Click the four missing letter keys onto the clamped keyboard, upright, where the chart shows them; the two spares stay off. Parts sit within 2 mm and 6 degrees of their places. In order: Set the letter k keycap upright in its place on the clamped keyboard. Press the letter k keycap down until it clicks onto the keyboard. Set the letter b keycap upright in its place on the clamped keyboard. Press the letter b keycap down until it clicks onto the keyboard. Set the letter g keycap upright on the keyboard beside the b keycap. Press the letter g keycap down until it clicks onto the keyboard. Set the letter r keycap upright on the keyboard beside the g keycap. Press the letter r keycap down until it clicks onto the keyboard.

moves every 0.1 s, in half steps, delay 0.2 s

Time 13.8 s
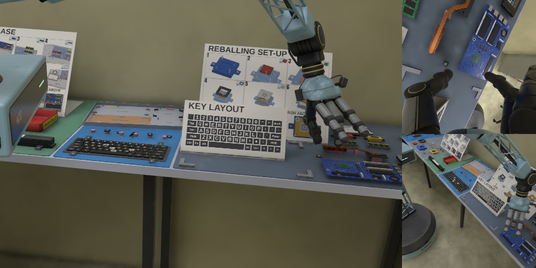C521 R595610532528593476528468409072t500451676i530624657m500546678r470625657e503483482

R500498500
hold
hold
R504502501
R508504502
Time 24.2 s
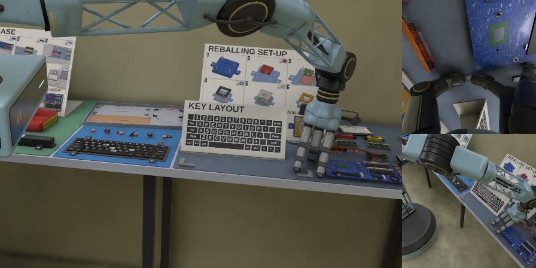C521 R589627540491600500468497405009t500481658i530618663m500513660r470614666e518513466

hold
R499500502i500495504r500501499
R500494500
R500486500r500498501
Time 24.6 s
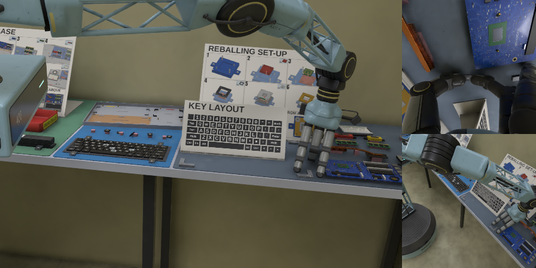C521 R589627540491600499467496406009t500481658i530616664m500513660r470611668e518514467

R500480500r500496502
R500476500
R500476500r500495503
R500486500r500495503
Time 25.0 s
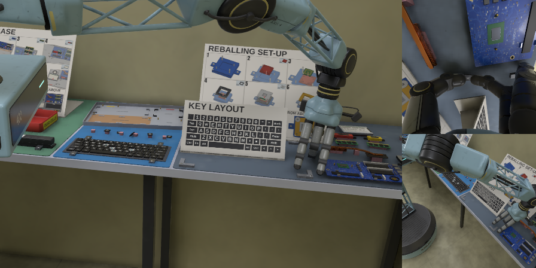C521 R589624541491600500468497405009t500481658i530610669m500513660r470607670e518511466

hold
hold
Rr500504498
hold
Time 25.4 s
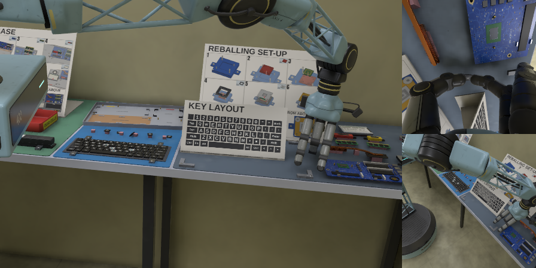C521 R589622541491600500468497405009t500481658i530610669m500513660r470603673e518509465

hold
Rr500504497
Rr500504497
hold
Rr500504497
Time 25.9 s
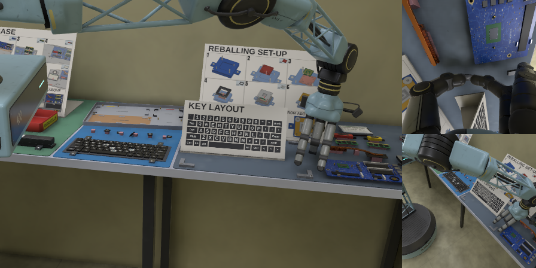C521 R589622541491600500468497405009t500481658i530610669m500513660r470609669e518509465

hold
hold
R494482500504500493500i500504497r500511492
R485464499509500486500r500511492
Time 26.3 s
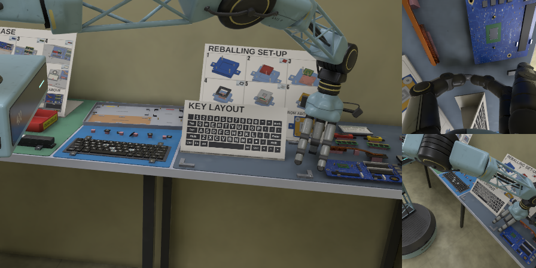C521 R589622541491600500468497405009t500481658i530610669m500513660r470613666e518509465

R479446500513498479500r500510491
R475442500514498475500i500504497
R470434501517498474500i500504497r500504496e483384444
R466426500519498473500i500504497r500503498e479390436
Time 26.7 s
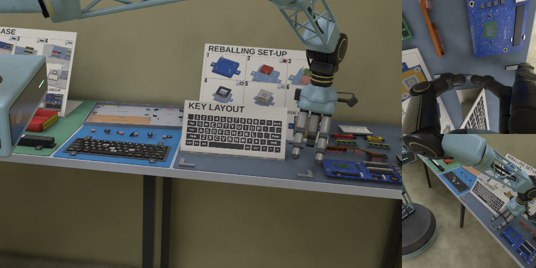C521 R585613541505600508469509405009t500481658i530611668m500513660r470623658e517489456

R464424501520498471500e474398437
R462424500519498468500e467402447
R458430501518498470500e463412459
R458438501517498474500e456416481
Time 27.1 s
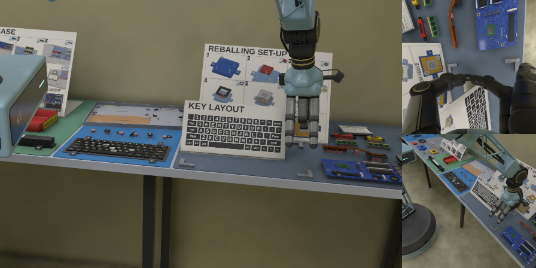C521 R579597542527594522475529408009t500481658i530613667m500513660r470627655e511466444

R458448501514496477500
R453460502512496483500
R449470500508498488500
R453476495508498490500
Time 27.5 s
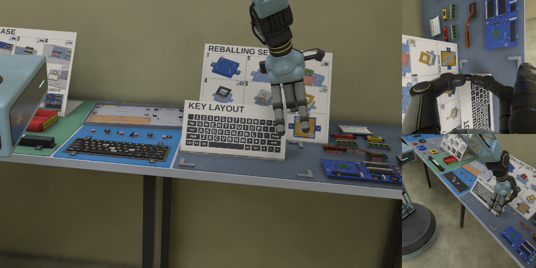C521 R570585542542585533483543411009t500481658i530613667m500513660r470626656e500448444

R449480496505498491500e480472485
R425490497504496495500
R405504494502496501500
R392510494501494503500
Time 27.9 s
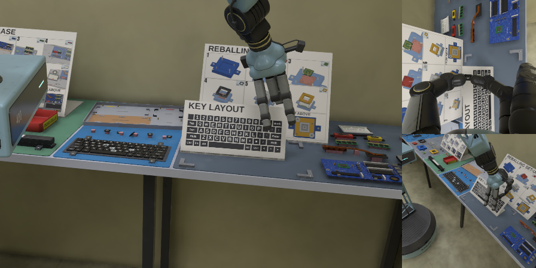C521 R557581542547580537488547413009t500481658i530613667m500513660r470626656e494441442

R390514496501494504500
R390516496501494504500
R389516498501492504500
R389516498500492506500
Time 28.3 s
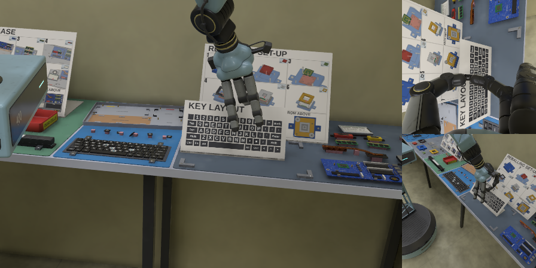C521 R534583541543581540490548413009t500481658i530613667m500513660r470626656e493439439

R392516496500492506500
R391516500500492506500
R390518502499492508500
R395528499494494513500
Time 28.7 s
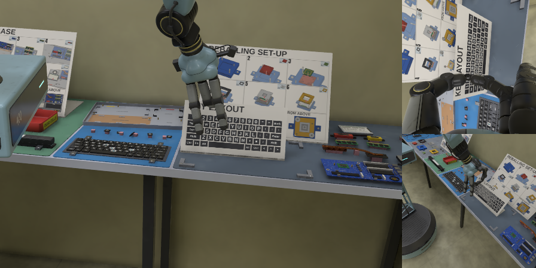C521 R510586541538582542494548413009t500481658i530613667m500513660r470626656e493439440

R399540499486494517500
R406550499481494521500e483504564
R412556499475496525500e492514563
R421556497472498527500e501526561
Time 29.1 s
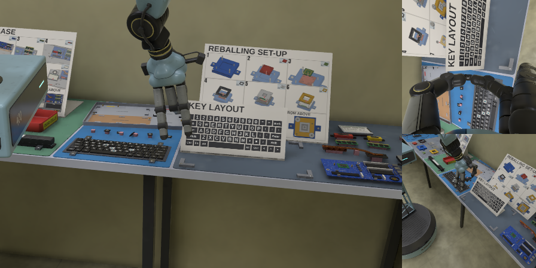C521 R488594541527589537493540409009t500481658i530613667m500513660r470626656e491440449

R430558496470498526500e517542552
R434558497471496524500e527556547
R436558496473496525500e534570543
R440552497474498523500
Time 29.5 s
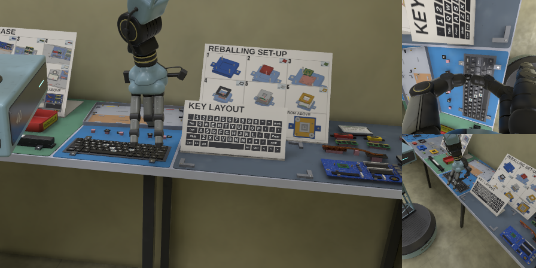C521 R472607539510598518489519403009t500481658i530613667m500513660r470626656e494448460

R451546497476498522500
R461538498482498517500
R471528499487500513500
R482514498494500506500
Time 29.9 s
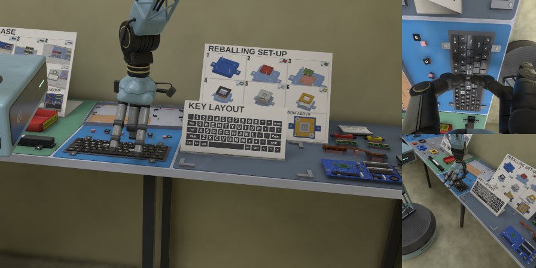C521 R460617538494600502489501401009t500481658i530613667m500513660r470626656e501463467

hold
R501500498
hold
hold
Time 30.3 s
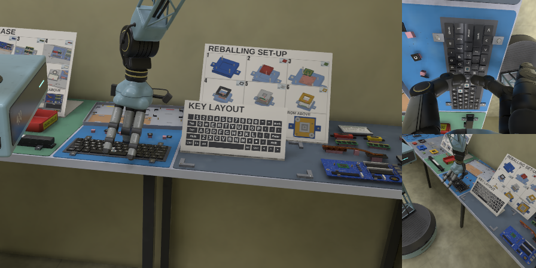C521 R458619538492600499489498401009t500481658i530613667m500513660r470626656e502466469

hold
R500502500
R502506501
R502510501
R502510501499498502500
R502510501
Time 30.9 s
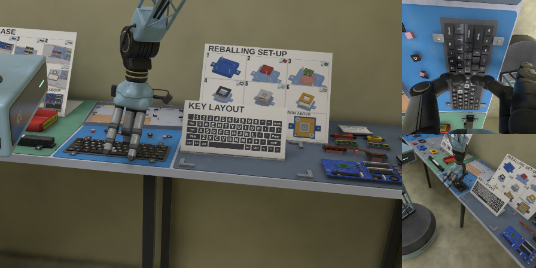C521 R458620538492600499489498401009t500481658i530613667m500513660r470626656e503467469

R504510501
R502510501
R502510501
R500510500
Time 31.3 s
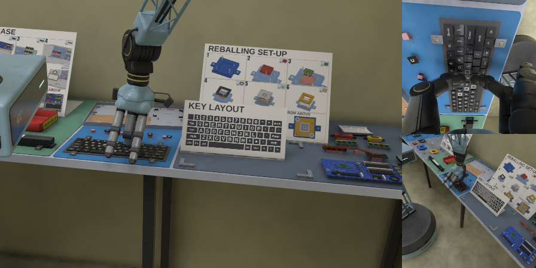C521 R459622538491600498490497401009t500481658i530613667m500513660r470626656e504469470

R500510500
R500508500
R500506500
R500506500
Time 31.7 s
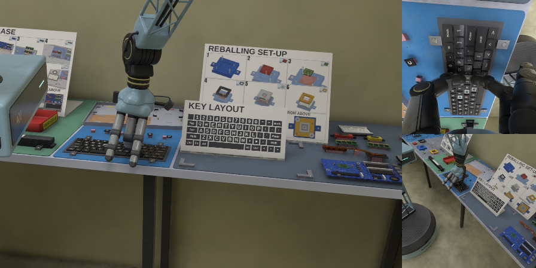C521 R459624539491600498490497401009t500481658i530613667m500513660r470626656e504471471

hold
R500504500
R500500500i500504497
hold
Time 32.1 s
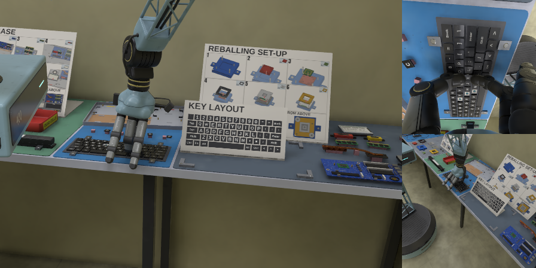C521 R459625539491600498490497401009t500481658i530613667m500513660r470626656e504471471

Ri500504497
Ri500504497
Ri500504496
Ri500504496
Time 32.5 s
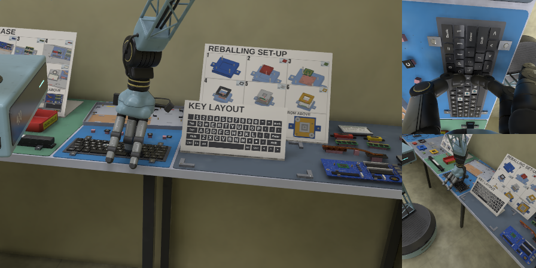C521 R459625539491600498490497401009t500481658i530617664m500513660r470626656e504471471

Rt500502499i500503498m500496498
R498500499t500501500i500502499m500499500
Rt500499500i500501499m500501500
hold
